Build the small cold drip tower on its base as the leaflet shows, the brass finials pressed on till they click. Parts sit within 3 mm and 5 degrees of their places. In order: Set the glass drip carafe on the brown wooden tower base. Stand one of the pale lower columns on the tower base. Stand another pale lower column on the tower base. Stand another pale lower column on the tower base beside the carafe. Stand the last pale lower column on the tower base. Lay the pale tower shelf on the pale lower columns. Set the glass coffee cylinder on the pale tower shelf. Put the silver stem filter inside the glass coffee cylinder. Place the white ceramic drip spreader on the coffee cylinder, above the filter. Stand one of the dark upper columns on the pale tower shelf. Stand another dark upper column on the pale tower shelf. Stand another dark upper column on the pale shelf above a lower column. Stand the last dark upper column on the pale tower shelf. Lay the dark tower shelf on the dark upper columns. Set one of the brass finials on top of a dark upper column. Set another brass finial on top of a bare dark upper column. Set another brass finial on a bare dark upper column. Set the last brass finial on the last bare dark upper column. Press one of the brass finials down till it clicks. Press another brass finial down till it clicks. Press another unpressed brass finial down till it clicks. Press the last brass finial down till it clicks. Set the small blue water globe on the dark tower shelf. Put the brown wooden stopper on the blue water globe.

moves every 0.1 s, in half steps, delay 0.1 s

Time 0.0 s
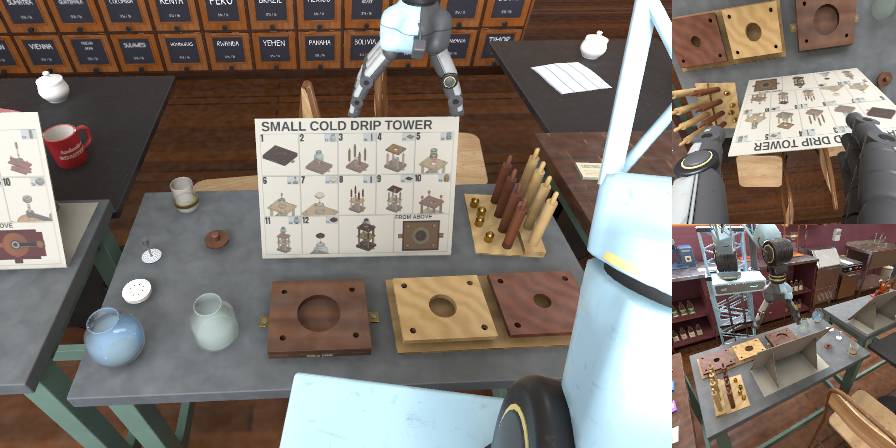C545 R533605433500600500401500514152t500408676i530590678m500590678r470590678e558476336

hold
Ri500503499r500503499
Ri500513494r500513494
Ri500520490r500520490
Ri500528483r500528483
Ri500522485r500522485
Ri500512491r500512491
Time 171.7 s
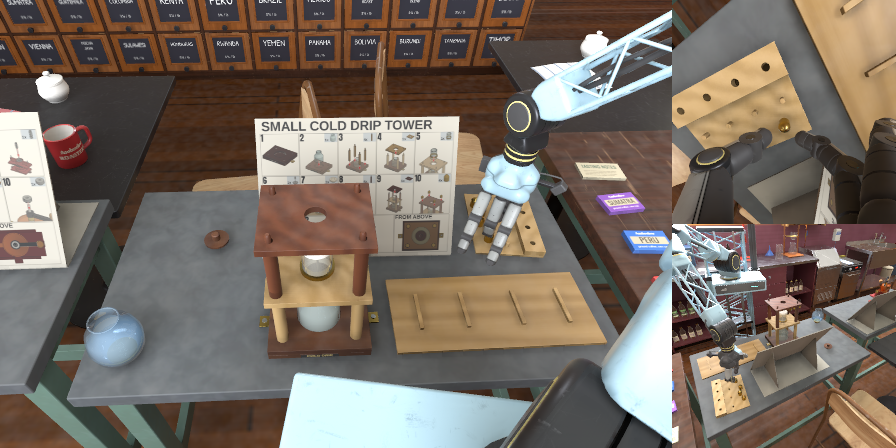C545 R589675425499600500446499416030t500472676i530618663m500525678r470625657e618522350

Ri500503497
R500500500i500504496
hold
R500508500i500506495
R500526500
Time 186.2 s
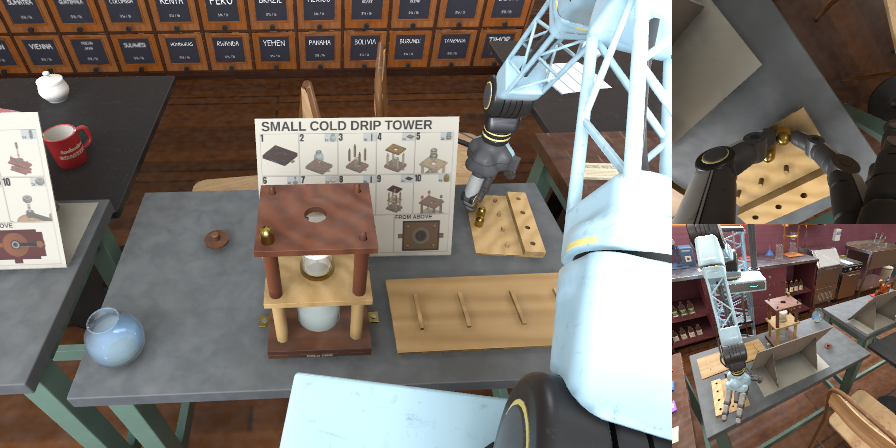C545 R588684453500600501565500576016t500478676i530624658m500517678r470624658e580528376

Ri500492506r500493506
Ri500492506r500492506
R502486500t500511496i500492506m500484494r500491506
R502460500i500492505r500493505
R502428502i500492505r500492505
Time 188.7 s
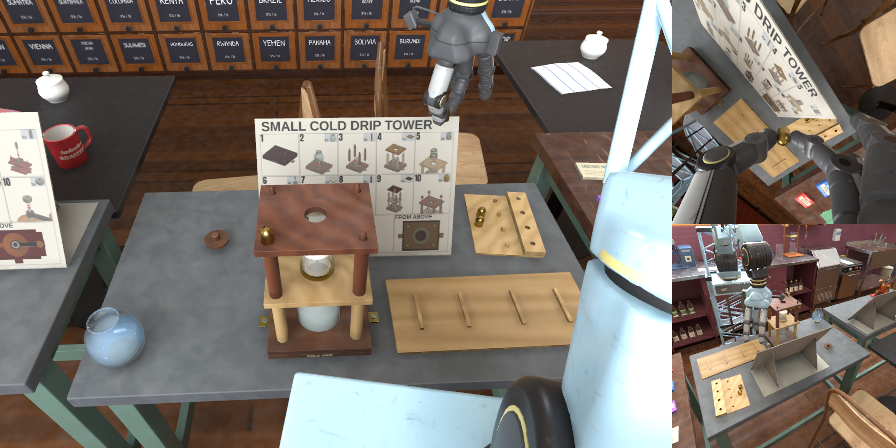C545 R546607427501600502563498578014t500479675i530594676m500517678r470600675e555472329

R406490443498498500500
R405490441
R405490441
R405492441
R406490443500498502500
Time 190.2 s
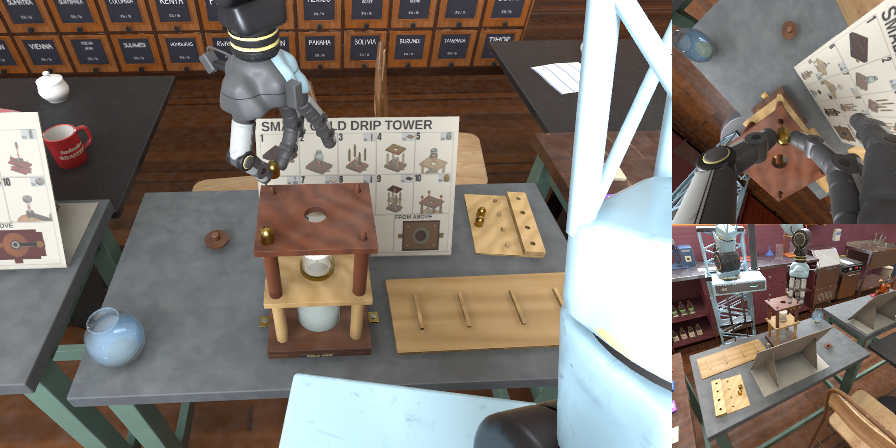C545 R477605385501600503561497579014t500479675i530594676m500517678r470600675e531463311

hold
hold
hold
R500500500
R500504500
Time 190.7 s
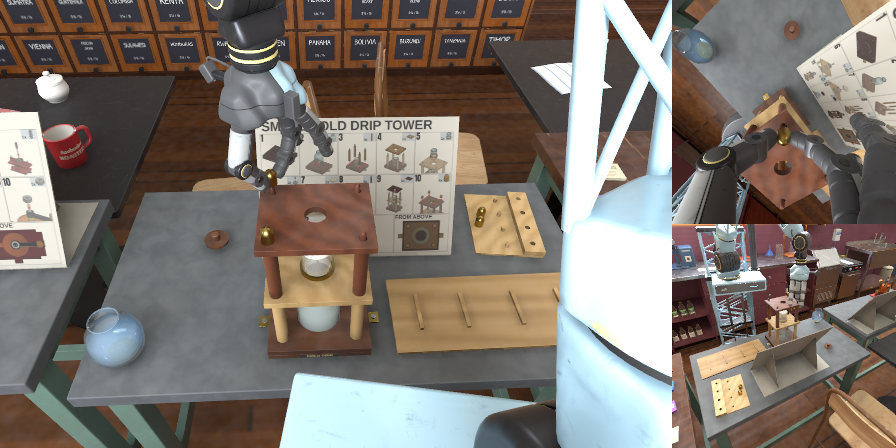C545 R476607385500600502561498579014t500479675i530594676m500517678r470600675e530464313

R500508500
R500510500
R500508500
R500508500
R500508500
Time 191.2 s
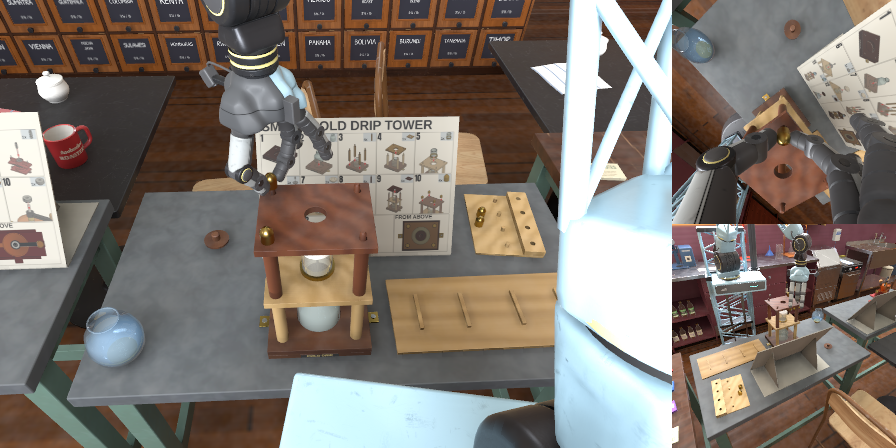C545 R476609385500600502561498579014t500479675i530594676m500517678r470600675e530465314

R502508500
R502506500
hold
hold
R500500500
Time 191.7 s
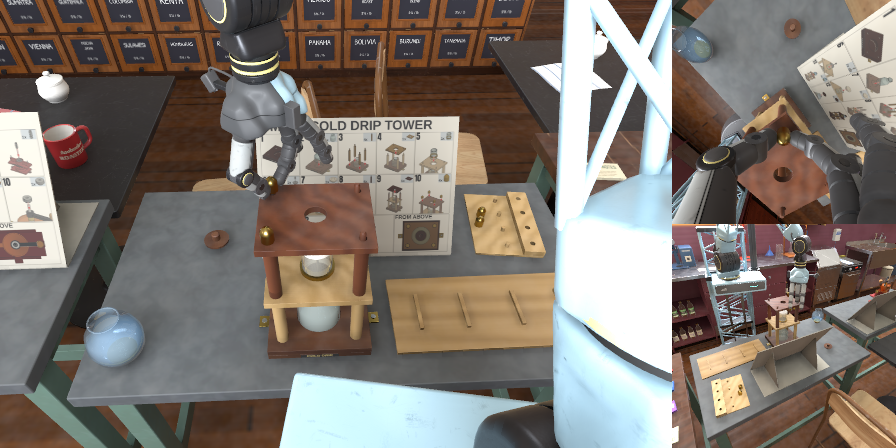C545 R476611385500600502561498579014t500479675i530594676m500517678r470600675e529465315

hold
Rt500506498m500492497
Rt500501500m500499500
Rt500499500m500501500
Rt500499500
Rt500499500m500500499
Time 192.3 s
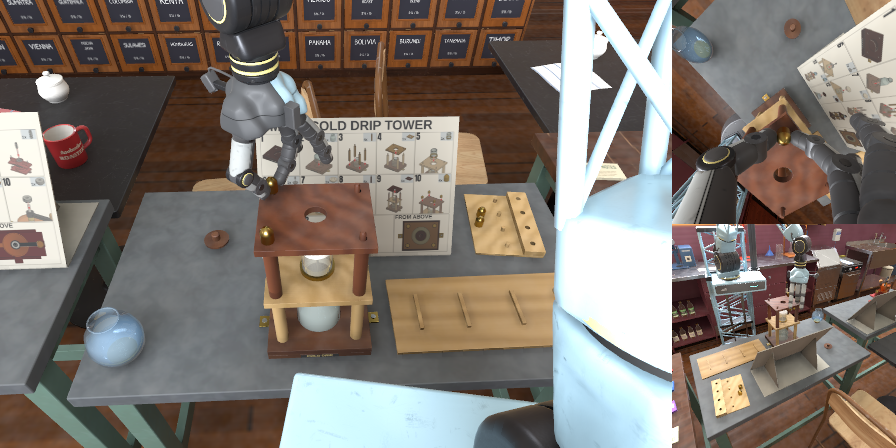C545 R476611385500600502561498579017t500479676i530594676m500518678r470600675e529465315

Rt500499500i500502499m500501500r500502499
Rt500495500i500504498m500505500r500503498
Rt500493500i500514493m500507500r500513492
Rt500495500i500522488r500518488
Rt500498500i500520488m500503500
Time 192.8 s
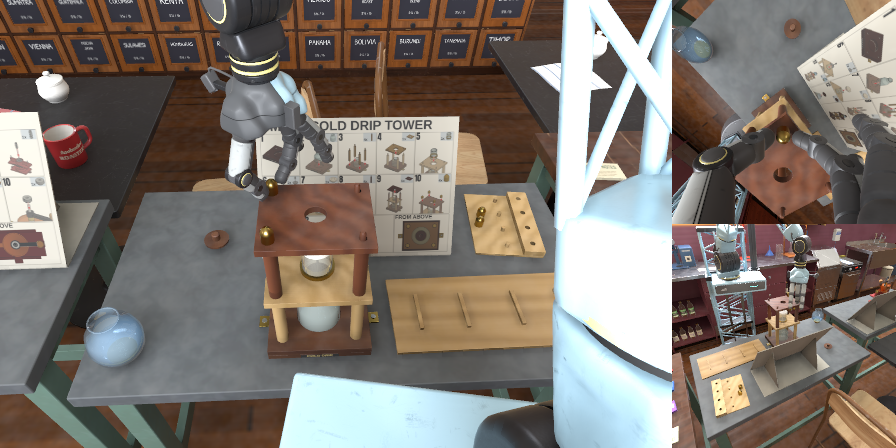C545 R476611385500600502561498579028t500473676i530603672m500524678r470607670e529465315

Ri500515489r500512491
Ri500508493r500508494
R500488500i500506495
R500468500r500503497
R509454502500502500500
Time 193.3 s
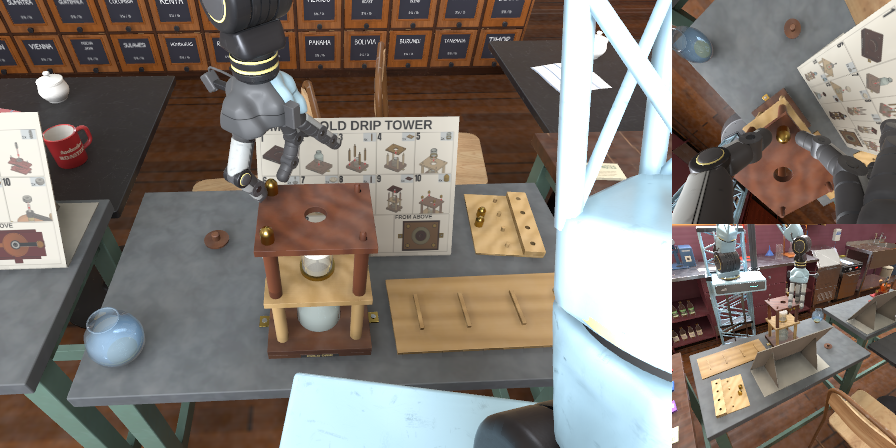C545 R476610385500600502561498579030t500472676i530623659m500525678r470623658e530465315

R524450510500508500500r500502498
R549464523500516500500r500504496
R576486536500522500500r500504496
R594506545500528502500
R601514548500532502500r500504496
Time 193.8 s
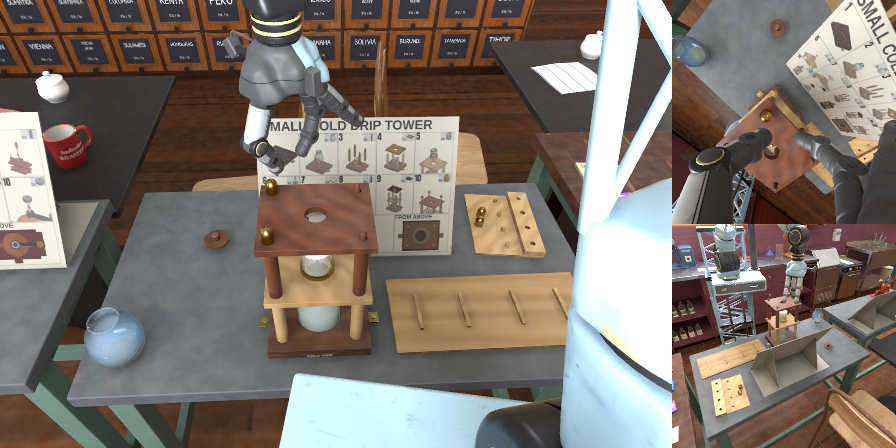C545 R486601389500600502569498572030t500472676i530625657m500525678r470622659e534462308

R598516546498534500500r500503497e527506523
R598516546500534500500e528508527
R599518548500536500500
R596516545500538500500
R594516543500538500500
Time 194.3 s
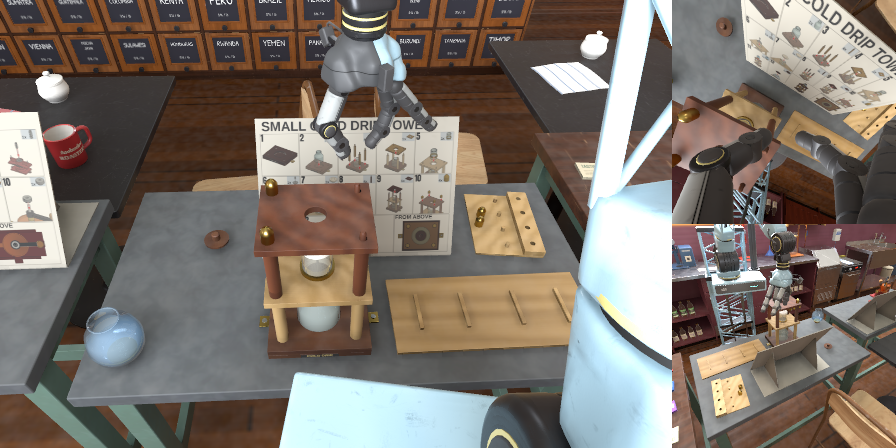C545 R513605402499600502588500547030t500472676i530625657m500525678r470621660e541464314

R592516544502538500500r500503497
R589516542502538500500
R587514542500536500500
R585514543500536500500r500503497
R585516541500538500500
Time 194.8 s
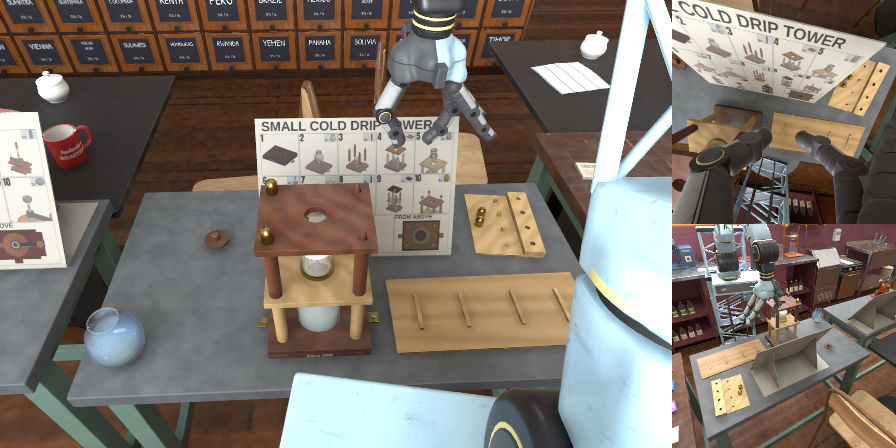C545 R538609414499600501599501513030t500472676i530625657m500525678r470620661e546467323

R585514541500538498500
R585514541500538498500r500503497
R585516541500538500500
R585516539502538500500r500503497
R585518539502538500500r500507494
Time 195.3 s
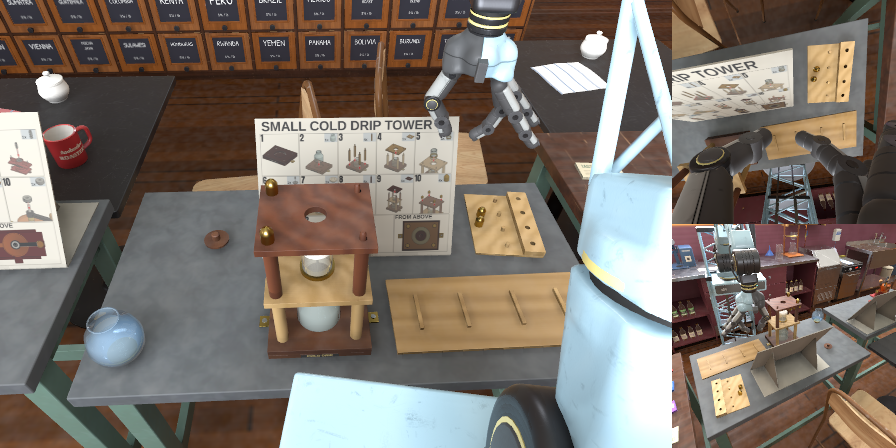C545 R561613425499600501597501477030t500472676i530625657m500525678r470618663e552473333

R583522541500538500500e530532541
R583532541500538500500r500508493
R583542539500538500500r500503497
R571556533500538500500
R558576528500538500500
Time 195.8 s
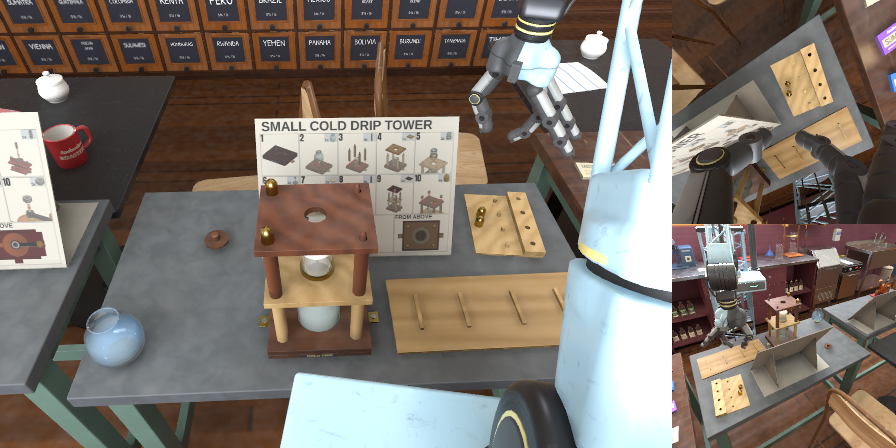C545 R584621435499600500583501444030t500472676i530625657m500525678r470625657e560483345

R538594519502538498500
R512604508502536498500
R489608498502534498500
R480610492500532500500e493550546
R478608490500532500500e494552544
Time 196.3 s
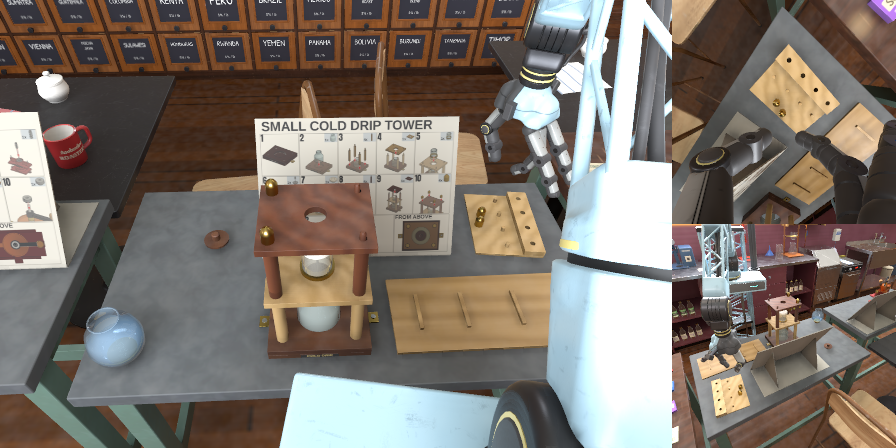C545 R591649439499600500556501417030t500472676i530625657m500525678r470625657e561500363

R478606490502530500500
R480596492502522500500
R489576496500514500500
R498548498500510500500
R498520498
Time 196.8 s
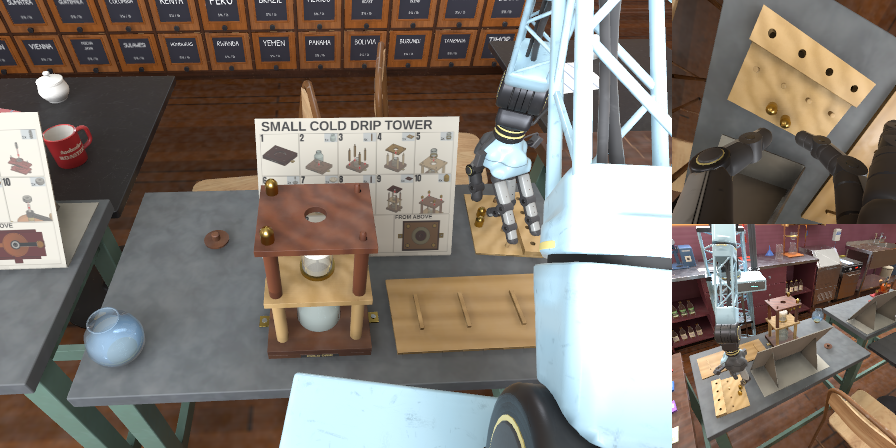C545 R587673437499600500538500408030t500472676i530624657m500525678r470625657e560512371

hold
R500498500
hold
R502508500
R501524496500500498500
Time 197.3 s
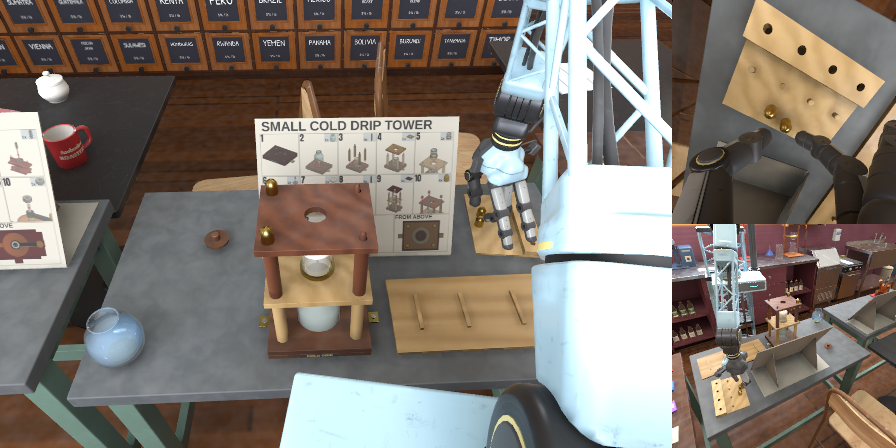C545 R587675437499600500536501407030t500472676i530624657m500525678r470625657e560513372

R499536496
R498538498
R500528500
R502514500
hold
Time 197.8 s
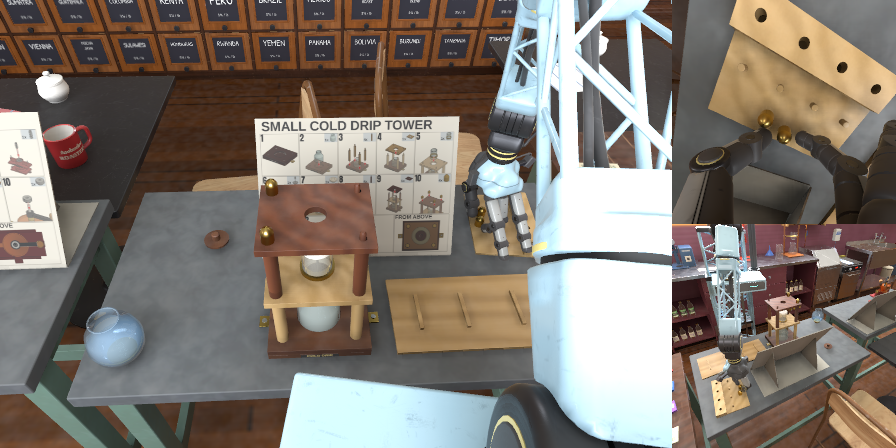C545 R587684437500600500536500407030t500472676i530624657m500525678r470625657e560519376

hold
hold
Rt500504500m500497500
Rt500505500m500495500
Rt500505500
Rt500505500m500495500
